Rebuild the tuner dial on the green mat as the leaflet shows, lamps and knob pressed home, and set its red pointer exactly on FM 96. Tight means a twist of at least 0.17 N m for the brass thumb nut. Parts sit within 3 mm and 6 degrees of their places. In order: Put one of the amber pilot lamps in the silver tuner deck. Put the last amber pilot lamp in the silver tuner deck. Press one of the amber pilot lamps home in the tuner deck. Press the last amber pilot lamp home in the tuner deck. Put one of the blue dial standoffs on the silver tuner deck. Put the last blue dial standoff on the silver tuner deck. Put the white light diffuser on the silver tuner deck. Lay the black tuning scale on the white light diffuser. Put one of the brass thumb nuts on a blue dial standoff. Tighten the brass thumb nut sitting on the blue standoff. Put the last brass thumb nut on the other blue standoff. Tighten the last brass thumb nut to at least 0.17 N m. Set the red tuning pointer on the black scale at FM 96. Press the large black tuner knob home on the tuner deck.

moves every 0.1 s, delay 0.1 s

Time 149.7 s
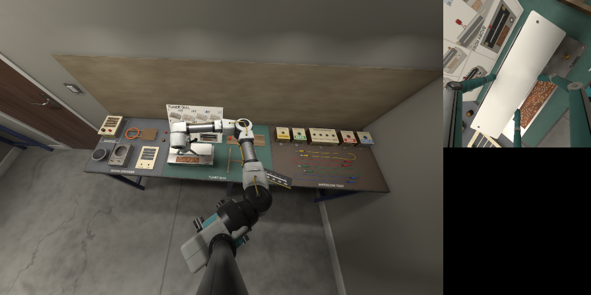C562 R445745370502596529495529404105t500440699i550529699m450530700e531673365 E465562

hold
R500499498
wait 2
R499500498500500501500
R499501498
R499502499
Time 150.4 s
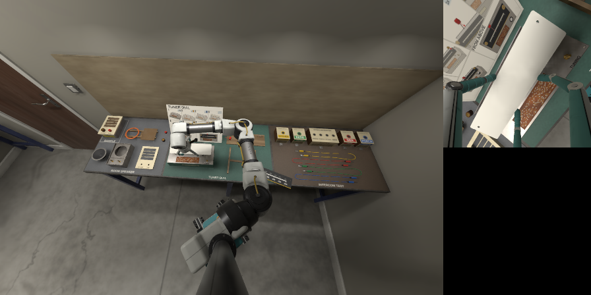C562 R445745370501596529495529404105t500440699i550529699m450530700e532674365 E465562

hold
R500501499
R500501498
hold
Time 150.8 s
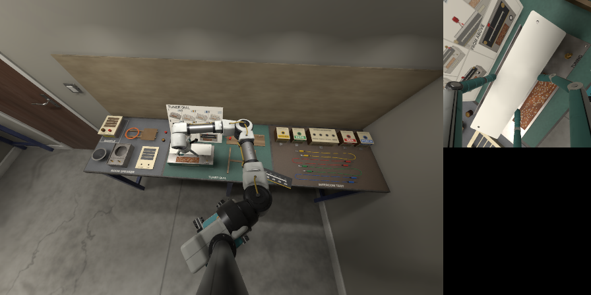C562 R445746370501596529495529404105t500440699i550529699m450530700e532674365 E465562

hold
hold
R499499499500499500500
hold
hold
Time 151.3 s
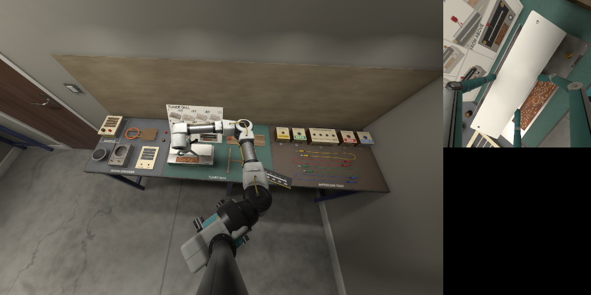C562 R445747370501596529496529404105t500440699i550529699m450530700e532674365 E465562

hold
hold
R500499499
R500498500500501501500
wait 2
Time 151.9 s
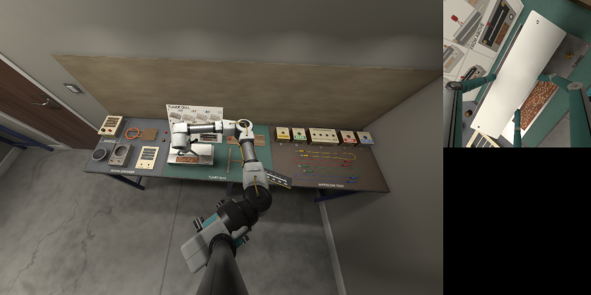C562 R445747370500596528495528404105t500440699i550529699m450530700e532674365 E465562

R500499499500500500500
R500499498
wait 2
Rt500494500i506503500m494503500
hold
Rt500494500
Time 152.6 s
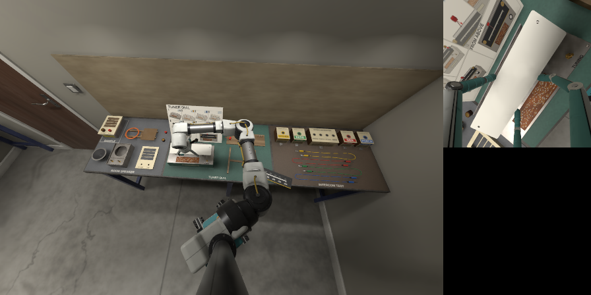C562 R445747370500596528495528404110t500438700i552531700m447531700e532674365 E465562

Rt500496500i505503500m495503500
Rt500498500i505503500m495503500
hold
Ri504502500m497501500
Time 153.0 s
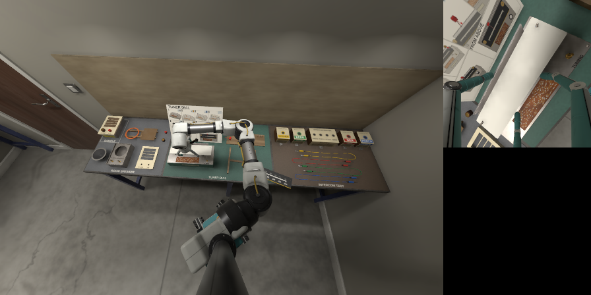C562 R445747370500596528495528404125t500433700i560535700m440535700e532674365 E465562

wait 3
R500496499t500498500i498499500m501499499
R500492499
R504486500
R511481500
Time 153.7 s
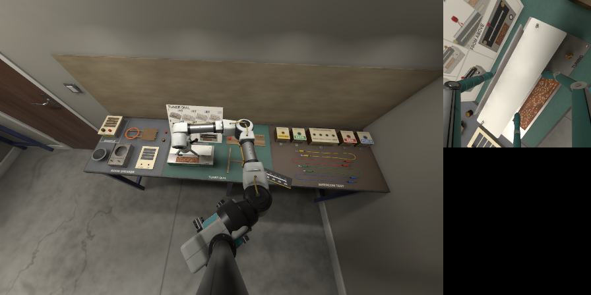C562 R445746370500596528495528404126t500431700i561535700m440535699e532674365 E465562

R527482504499501501500
R544485507498503501500
R563490511497504501500
R576494514496504502500
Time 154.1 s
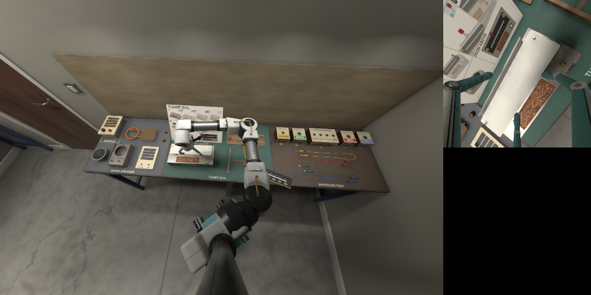C562 R454741372499596527493527404126t500431700i560535700m440535699e545671366 E465562

R584497515495505502500e590492482
R587498515495505502500e591489475
R588498510496505501500
R587498503496505501500
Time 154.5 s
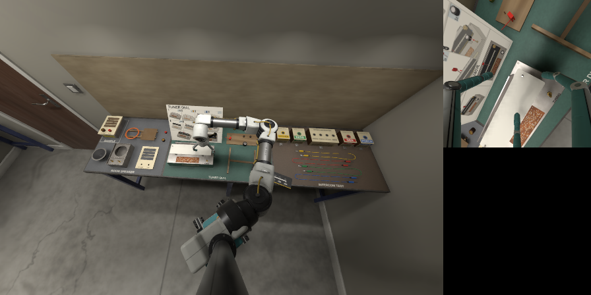C562 R480740377498597522488522403126t500431700i560535700m440534699e573668359 E465562

R587498494496505501500
R586498486495505501500
R586498480495505501500
R585498477495505501500
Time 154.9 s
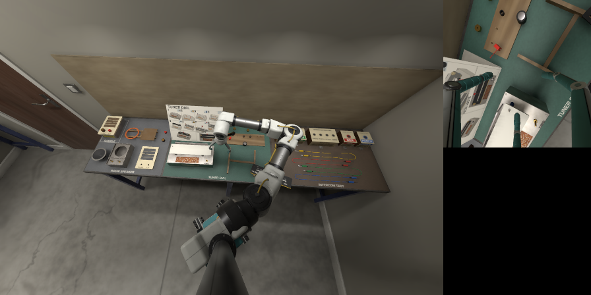C562 R507740375498598518482517403126t500431700i560535700m440534699e598663344 E465562

R585498476496505501500
R585499474496505501500e561473420
R583502471496505501500
R580506467495505501500
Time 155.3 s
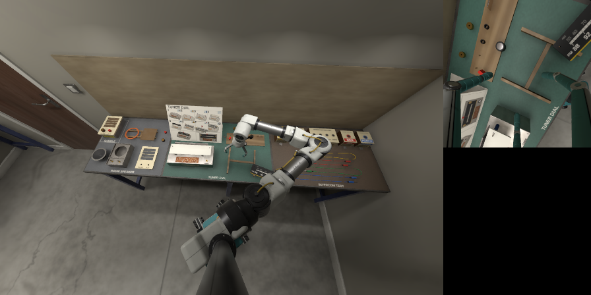C562 R534740368497599514477513404126t500431700i560535700m440534699e618655320 E465562

R575514461495505501500e535474417
R570521455495505501500e527475419
R565528449495505501500e519477424
R563532446495505501500e513477427
